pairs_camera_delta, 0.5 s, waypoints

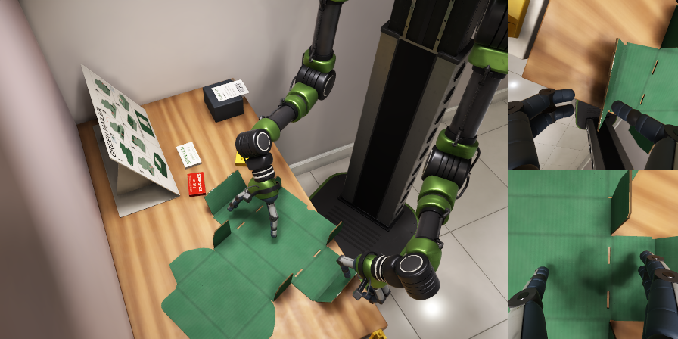R -3 143 1306, -26 80 55, -80 -49 34, 126, tips 0 -75 145, 12 74 146, -12 74 147. L 262 295 1157, -13 51 85, -75 -61 25, 47, tips 0 32 129, 12 -31 131, -12 -32 131. Base. Camera 1158, -1 -62 -79

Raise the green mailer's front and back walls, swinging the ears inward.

R: position x=+7 y=+27 z=+17 rotation rx=-0.9 ry=-1.4 rz=+1.1 thumb thumb_x=+0 thumb_y=+0 thumb_z=+0 index index_x=+0 index_y=+0 index_z=+0 middle middle_x=+0 middle_y=+0 middle_z=-1 | L: position x=+26 y=-25 z=+18 rotation rx=-0.8 ry=-6.8 rz=+3.3 grip=-1 thumb thumb_x=+0 thumb_y=+0 thumb_z=+0 index index_x=+0 index_y=+0 index_z=+0 middle middle_x=+0 middle_y=+0 middle_z=+0 | base forward=+0 left=+0 turn_left=+0.0
